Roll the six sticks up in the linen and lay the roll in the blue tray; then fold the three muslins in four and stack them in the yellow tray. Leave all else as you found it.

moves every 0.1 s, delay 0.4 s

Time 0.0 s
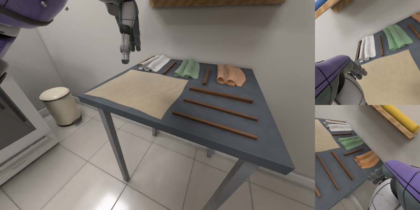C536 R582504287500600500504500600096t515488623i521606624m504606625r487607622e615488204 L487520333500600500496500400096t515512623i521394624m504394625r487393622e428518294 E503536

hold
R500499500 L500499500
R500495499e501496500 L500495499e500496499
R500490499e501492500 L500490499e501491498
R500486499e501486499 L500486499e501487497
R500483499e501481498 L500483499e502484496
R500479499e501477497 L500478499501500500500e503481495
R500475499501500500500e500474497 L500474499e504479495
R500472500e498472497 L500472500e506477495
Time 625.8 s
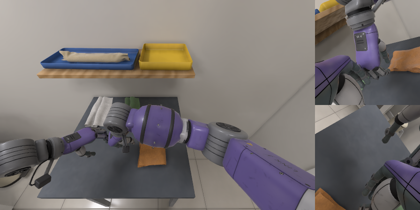C545 R470621314541587526409542500016t515532624i521562625m504563625r487563622e544573289 L443613307517597520438526426050t515485624i521421625m504420625r488420622e375536233 E500545

R543499500500500519500
R543499500500500519500 L501500500
R543499500499500519500 L509502501499499501500
R542499500499500518500 L519504502498498502500
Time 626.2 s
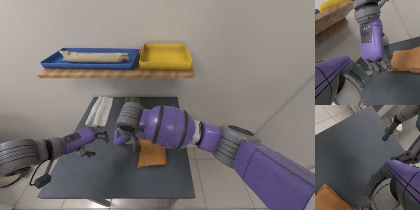C545 R476620314532591526405533500016t515532624i521562625m504563625r487563622e555575287 L443613307517597520438526426050t515485624i521421625m504420625r488420622e375536233 E500545

R544500500500500518500 L531507504496497503500
R543501500500500519500 L539508504495495504500t500502500i500498500m500499500r500498500
R543502500499500519500 L544510504494495504500e516525542
R543503501499500519500 L544509505494495504500
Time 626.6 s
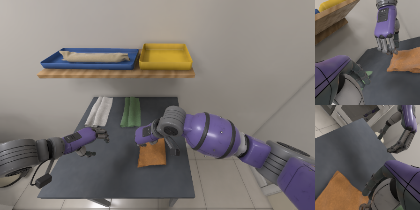C545 R493620314506596526400506500016t515532624i521562625m504563625r487563622e582578276 L444613307516597519438525426050t515485624i521421625m504420625r488420622e375536234 E500545

R543506501500500519500 L544509506494495505500
R544509501500501519500 L545510505494495505500
R543511500500501518500 L544510505495496504500
R543511500500500518500 L542509504495496504500t500503500i500498500m500498500r500498500e537522539
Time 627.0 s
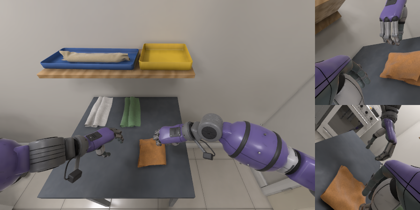C545 R508620314483595526402482500016t515532624i521562625m504563625r487563622e602574260 L457616308512598514441518421051t515486624i521420625m504420625r488419622e379545247 E500545

R542510500500500519500 L536510503495496503500
R541510500500500519500 L528511503497497503500
R536512499500500517500 L516514502
R528514499500499515500t500497500i500503500m500503500r500503500 L508515501
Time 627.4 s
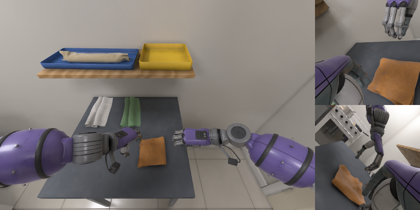C545 R525622314458587526410457501016t515532624i521562625m504563625r487563622e610573246 L475621310504600506446507416053t515487624i521419625m504419625r488418622e391557265 E500545

R519515499500499511500t500496500i500504500m500504500r500504500 L503515500
R513517500499500508500t500497500i500503500m500502500r500503500e480518505 L504515499
R510518500499500507500t500495500i500505500m500504500r500505500 L503512500
R510519499499499507500t500497500i500502500m500502500r500502500 L502510500
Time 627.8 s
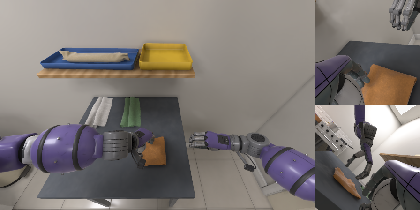C545 R543625314436572527426433500016t515532624i521562625m504563625r487563622e607579238 L489626311500600500450500413057t515489624i521418625m504418625r488417622e403563275 E500545

R510517500500499506500t500493500i500507500m500507500r500507500 L501507500
R509516500500500506500e481511515 L501504500
R508514500499500505500i500504500e482509515 L500503500
R505510499499500503500e487504513 L500503500
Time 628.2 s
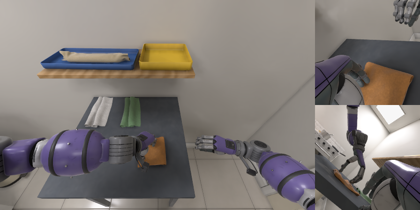C545 R550632314426562527436423500024t515527624i521567625m504566625r487567622e600586241 L491632311500600500450500414057t515490624i521418625m504417625r488417622e405567275 E500545

R503505500e494501509 L500502500
L500502500
R500500500500500500500
hold
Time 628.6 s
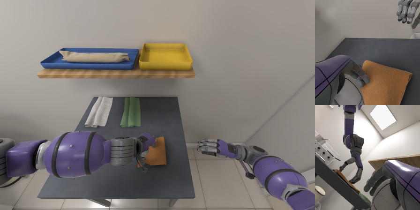C545 R554638313421555526443418500037t514521624i521573626m504573625r487574622e592590247 L491634311500600501450500413057t515490624i521418625m504417625r488417622e406568274 E500545

R500500500
hold
hold
hold
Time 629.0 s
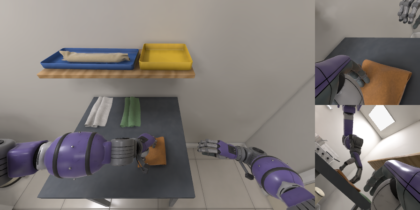C545 R555639313420554526444417500038t514521624i521573626m504573625r487574622e591590249 L491635311500600501450500414057t515490624i521418625m504417625r488417622e406568274 E500545

L503500500
L507500500
L511500500
L513500500
L515500500e513502509
L516500500
L516500500
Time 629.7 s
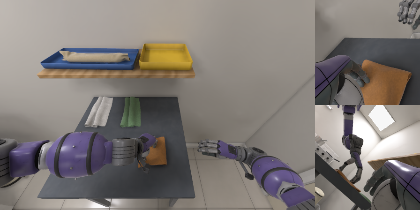C545 R555639313420554526444417500038t514521624i521573626m504573625r487574622e591590249 L492635311500600501450500414057t515490624i521418625m504417625r488417622e407569275 E500545

L515500500
L515500500
L516500500
L515500500
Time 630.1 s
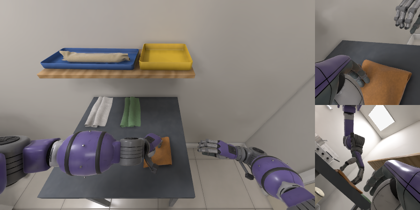C545 R555639313420554526444417500038t514521624i521573626m504573625r487574622e591590249 L497635311500600501450500414057t515490624i521418625m504417625r488417622e412570278 E500545

L515500500
L516500500
L515500500
L515500500
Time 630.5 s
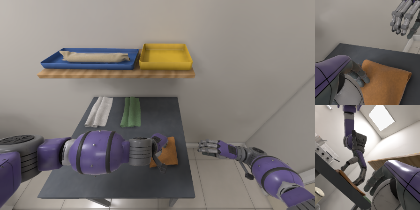C545 R555639313420554526444417500038t514521624i521573626m504573625r487574622e591590249 L505635311500600501450500414057t515490624i521418625m504417625r488417622e418573280 E500545

L515500500e514501506
L515500500
L516500500
L515500500
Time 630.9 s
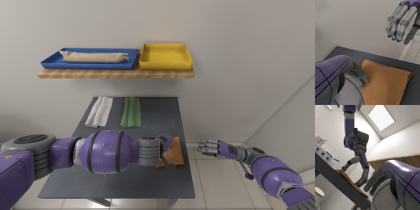C545 R555639313420554526444417500038t514521624i521573626m504573625r487574622e591590249 L511635311500600501450500413057t515490624i521418625m504417625r488417622e424575281 E500545

L515500500
L512500500
L509500500
hold
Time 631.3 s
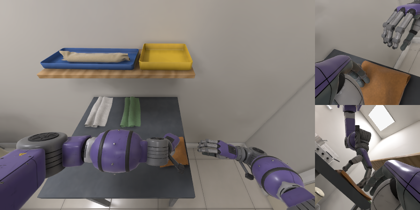C545 R555639313420554526444417500038t514521624i521573626m504573625r487574622e591590249 L516635311500600501450500413057t515490624i521418625m504417625r488417622e430576283 E500545

L502500500
hold
hold
L501500500
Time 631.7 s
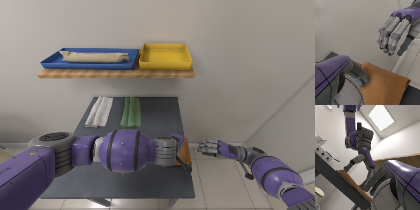C545 R555639313420554526444417500038t514521624i521573626m504573625r487574622e591590249 L522635311500600501450500414057t515490624i521418625m504417625r488417622e434577284 E500545

L502500500
L504500500
L506500500
L506500500
L506500500
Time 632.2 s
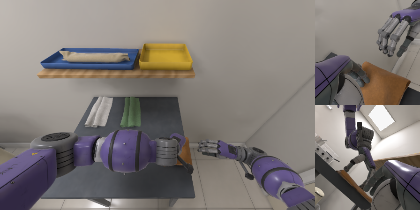C545 R555639313420554526444417500038t514521624i521573626m504573625r487574622e591590249 L523635311500600501450500414057t515490624i521418625m504417625r488417622e435577284 E500545

L505500500
L503499500
L501496500
L499492500e498494504
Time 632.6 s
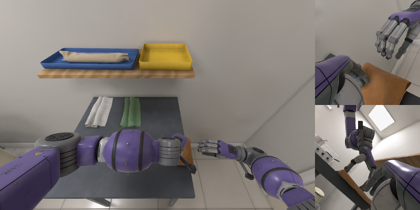C545 R555639313420554526444417500038t514521624i521573626m504573625r487574622e591590249 L525635311500600501450500413057t515490624i521418625m504417625r488417622e437577284 E500545

R497500500 L497488500
R493499499 L495485500
R488499498 L489484500500501499500
R485499498 L481486500501502499500
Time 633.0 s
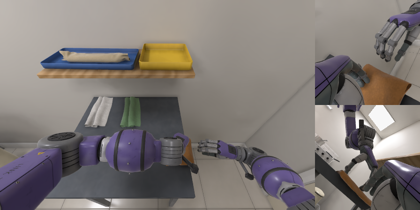C545 R555639313420554526444417500038t514521624i521573626m504573625r487574622e591590249 L526634311500600501450500414057t515490624i521418625m504417625r488417622e438577285 E500545

R483498498 L471489500502503498500
R483498498 L464490500503504497500t500499500r500502500e458487492
R484498498 L459491500504505497500t500494500i500503500m500501500
R485498498 L459492500504505498500t500498500i500501500
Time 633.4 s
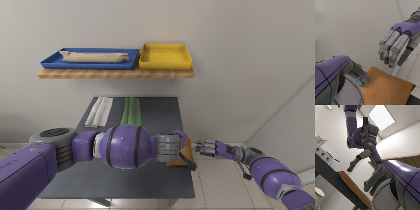C545 R551639313420554526444417500038t514521624i521573626m504573625r487574622e591591247 L523628311501600501449501414057t515490624i521418625m504417625r488417622e435574286 E500545

R486498500 L460492500503505498500t500495500i500503500m500502500
R487498500 L460492500503505497500t500501500i500499500m500501500
R487498500 L459492501504505497500e459478476
R488498500t501502500i500498500m500498500r500498500 L459492500504504497500t500501500i500500501r500502500
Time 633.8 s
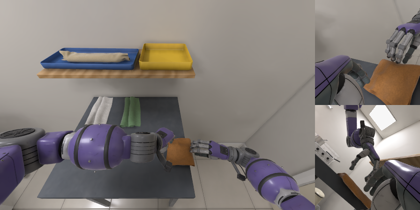C545 R544638312420554526444417500038t514521624i521573626m504573625r487574622e590593243 L508623311505600506444508418053t515487624i521419625m504418625r488418622e419569283 E500545

R490498500t501505500i500497500m500499500 L462493501503503498500i500502500m500502500
R493499500t500502500m500498500r500497500 L464495503503503498500
R497499500t500503500i500498500r500494500 L467496505503502498500m500501500
R500499499t501509498i500494498m500496499r500493500 L468498506502500498500
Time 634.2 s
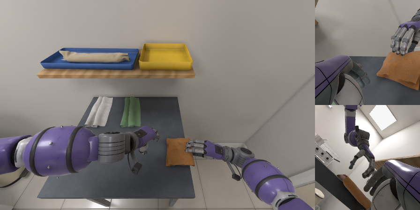C545 R539637312420554526444417500038t514521624i521573626m504573625r487574622e590594242 L491620311509599511439514422053t515486624i521419625m504419625r488418622e401562273 E500545

Rt500502500i500497500m500496500r500498500 L470499506502500498500
R502499500t500503500i500497500m500499500r500497500 L470499505502500498500
Rt500503500i500498500m500499500r500497500 L470499505502500498500
R502499501t500506499i500496499m500498500r500496500 L471499506502500498500
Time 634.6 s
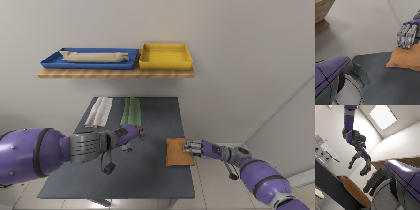C545 R536636312420554526444417500031t515525624i521570625m504571625r487569622e589594241 L476617313513598515437520425051t515486624i521421625m504421625r488420622e388554262 E500545

R501499500t500499500i500499500m500498500r500498500 L476499505502500499500
R502499500t499501501i500498501m500496501r500497500 L483499503501500499500
Ri500498501m500496500 L491500501
R502500500i500496500m500495500r500496500
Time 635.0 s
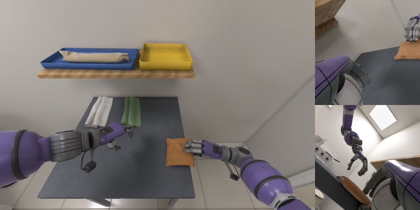C545 R537636312420554526444417500022t516530624i521565625m504568625r487564622e589594240 L464617315515597518437524426051t515486624i521421625m504421625r488420622e382549253 E500545

Rt500504500i500495500m500495500
R502500500t500505500i500495500m500495500r500495500e503497502
R502501500i500495500m500495500r500494500
R502502500t500504500i500494500m500495500r500494500
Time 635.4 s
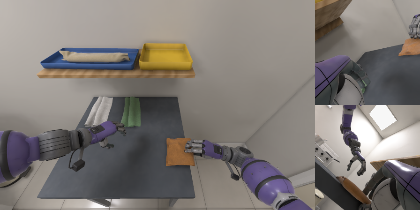C545 R537636312420554526444417500016t515531624i521562625m504564625r487561622e590594240 L458617316517597520437526426051t515486624i521421625m504421625r488420622e380545249 E500545

Rt500504500i500495500m500495500r500494499
Rt500505500i500494500m500495500r500494499
Rt500505500i500493499m500494500r500495500
R500501500t500507500i500492498m500494500
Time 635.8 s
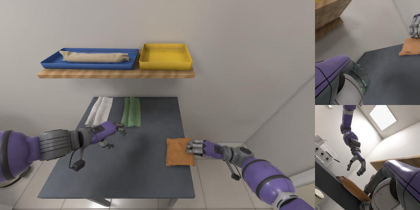C545 R538636312420554526444417500006t515536624i521556626m504557625r487555622e590593241 L458617317517597519438526426051t515486624i521421625m504421625r488420622e380545249 E500545

Rt500508499i500495498m500498499
Rt501517494i499490496m501496497
Rt502525490i498485494m501493496
Rt503530488i498482493m501491496
